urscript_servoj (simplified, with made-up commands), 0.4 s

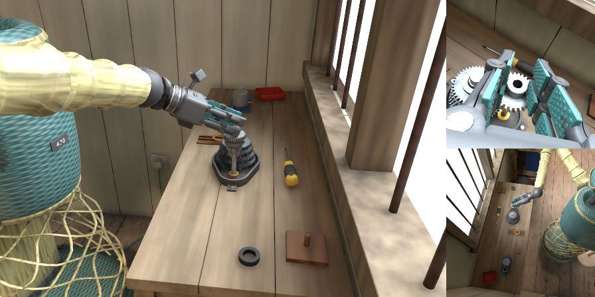R joints 119 30 70 134 36 59 98, 640 113 165, 75 47 -46, 53 -85 1, 28. Torso joints 462. Camera 856 -630 521, -27 83 -49, 95 31 0
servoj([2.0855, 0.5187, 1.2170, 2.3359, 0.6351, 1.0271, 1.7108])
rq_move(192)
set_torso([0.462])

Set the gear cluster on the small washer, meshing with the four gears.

servoj([2.0051, 0.5091, 1.1829, 2.3476, 0.5190, 1.0585, 1.7524])
rq_move(216)
